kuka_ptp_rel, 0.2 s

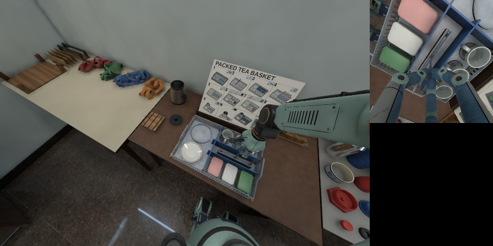R joints -16 10 125 -3 39 14, 336 102 147, -5 0 -100, 100 7 -4, 0, tips 0 -10 146, 6 4 146, -6 4 145. Torso joints 263. Base. Head 28 58. Camera 34 243 698, 47 25 -85, 48 -88 0

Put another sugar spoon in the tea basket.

PTP_REL {A1 0.02, A2 0.62, A3 0.24, A4 -0.04, A5 -0.86, A6 0.03}
GRIP(0.0)
SET_middle({middle_x -1.7, middle_y -0.4, middle_z 1.3})
